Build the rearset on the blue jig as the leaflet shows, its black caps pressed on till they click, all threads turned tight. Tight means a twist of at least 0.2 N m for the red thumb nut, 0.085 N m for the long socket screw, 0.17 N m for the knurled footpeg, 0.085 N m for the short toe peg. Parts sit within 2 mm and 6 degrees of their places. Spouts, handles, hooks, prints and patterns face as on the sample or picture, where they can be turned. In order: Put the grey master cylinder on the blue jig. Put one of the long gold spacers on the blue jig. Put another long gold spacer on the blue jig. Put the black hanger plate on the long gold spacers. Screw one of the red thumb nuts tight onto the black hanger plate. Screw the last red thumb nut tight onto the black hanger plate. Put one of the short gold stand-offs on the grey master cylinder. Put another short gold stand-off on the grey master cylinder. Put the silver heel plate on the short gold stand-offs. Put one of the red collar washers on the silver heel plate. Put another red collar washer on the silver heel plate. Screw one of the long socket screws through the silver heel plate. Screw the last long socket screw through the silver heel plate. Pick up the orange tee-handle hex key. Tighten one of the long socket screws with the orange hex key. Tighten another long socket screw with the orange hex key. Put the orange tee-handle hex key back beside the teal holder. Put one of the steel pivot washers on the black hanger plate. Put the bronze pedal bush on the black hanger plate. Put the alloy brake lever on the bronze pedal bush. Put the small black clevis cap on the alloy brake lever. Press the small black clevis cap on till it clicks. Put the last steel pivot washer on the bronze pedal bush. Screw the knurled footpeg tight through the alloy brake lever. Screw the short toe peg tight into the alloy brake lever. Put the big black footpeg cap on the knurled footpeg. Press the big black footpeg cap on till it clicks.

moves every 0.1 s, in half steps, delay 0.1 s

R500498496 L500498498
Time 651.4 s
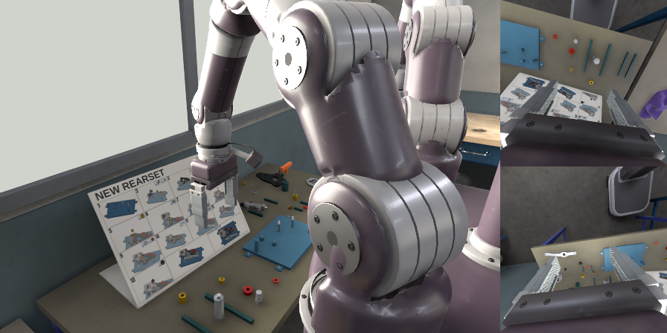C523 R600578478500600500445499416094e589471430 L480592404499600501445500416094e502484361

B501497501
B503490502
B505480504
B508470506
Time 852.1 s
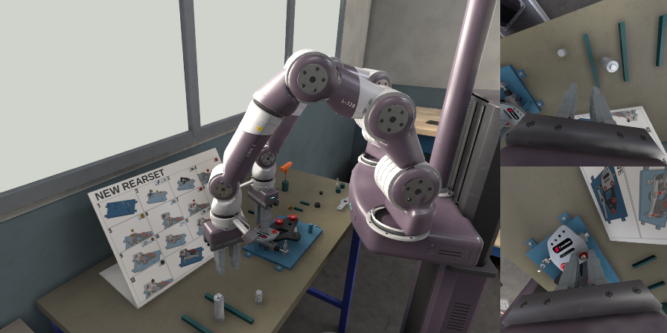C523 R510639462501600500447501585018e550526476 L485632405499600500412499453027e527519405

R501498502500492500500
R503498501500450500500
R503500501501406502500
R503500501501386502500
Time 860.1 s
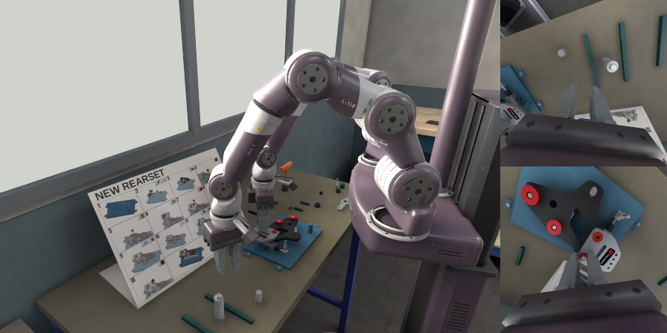C523 R510640462500600500522500402018e550526476 L485632405499600500412499453027e527519405

R503500501500382500500
R501500502500382500500
R501498502500382500500
R503498501500382500500
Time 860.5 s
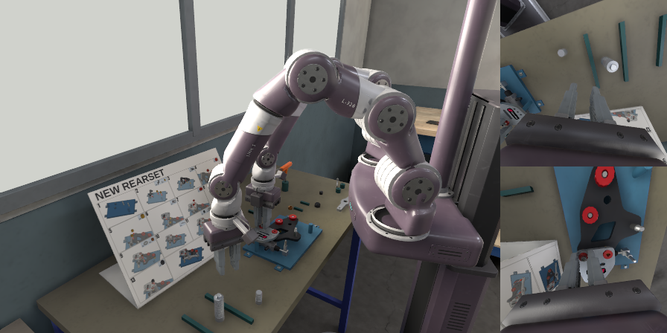C523 R510640462501600500589499455018e550527476 L485632405499600500412499453027e527519405

R503498501500382500500
R503498501500380500500
R503498501498382501500
R503498501498382501500
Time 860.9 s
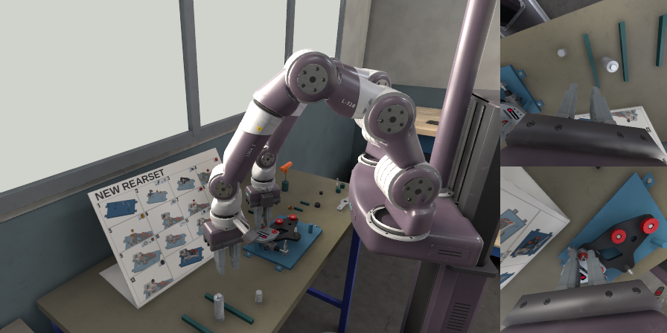C523 R510640462501600500591499541018e550527476 L485632405499600500412499453027e527519405

R503498501501380502500
R503498501501382502500
R503498501500382500500
R501498502500408500482
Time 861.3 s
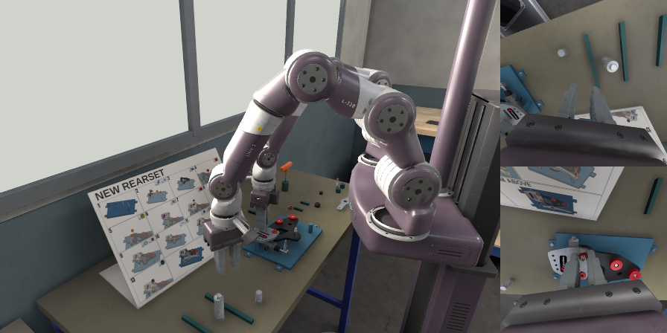C523 R510640462500600500526500597018e550526476 L485632405499600500412499453027e527519405

R501498502500454500500
hold
hold
R503498501500528500500
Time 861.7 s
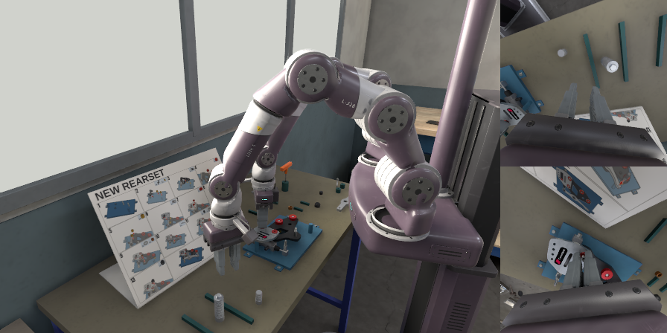C523 R510640462501600500494500600009e550526476 L485632405499600500412499453027e527519405

R503498501500574500500
R503500501500608500500
R503500501500618500500
R503500501500618500500
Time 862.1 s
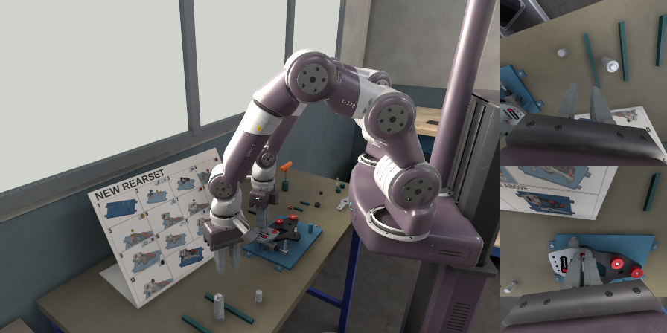C523 R510640462501600500551500586009e550526476 L485632405499600500412499453027e527519405

R503498501500618500500
R503498501500618500500
R503498501500618500500
R503500501500618500500
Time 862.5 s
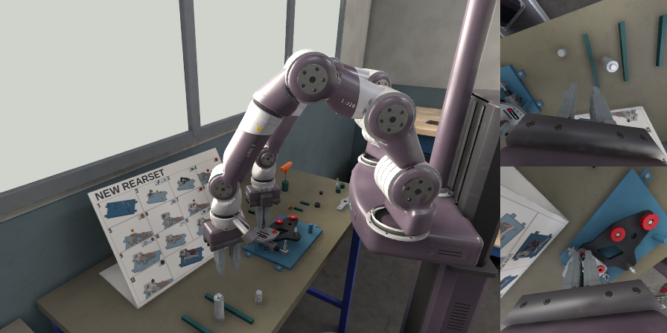C523 R510640462501600500599499515009e550526476 L485632405499600500412499453027e527519405

R503500501500618500500
R503500501500618500500
R503498501500620500500
R503498501500618500500
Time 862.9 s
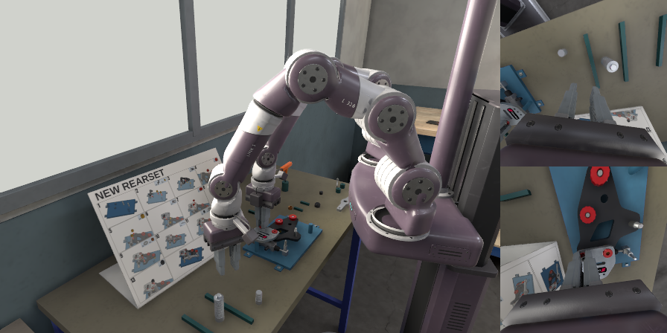C523 R510640462501600500574499433009e550526476 L485632405499600500412499453027e527519405

R503498501500618500500
R503498501500618500500
R503500501500620500500
R503500501500618500500
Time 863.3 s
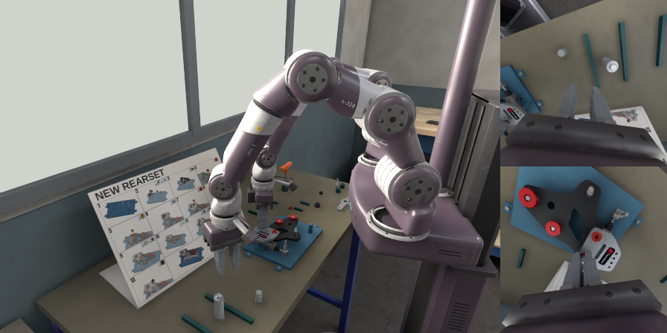C523 R510640462500600500495500400009e550526476 L485632405499600500412499453027e527519405

R503500501500618500500
R503500501500618500500
R503498501500620500500
R503498501500618500500
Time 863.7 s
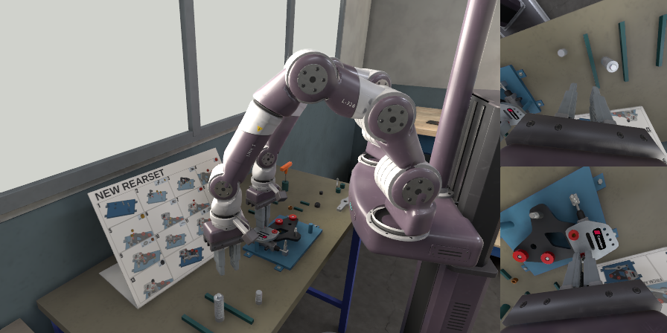C523 R510640462500600500419500441009e550526476 L485632405499600500412499453027e527519405

R503498501500618500500
R503500501500618500500
R503500501500618500500
R503500501500618500500
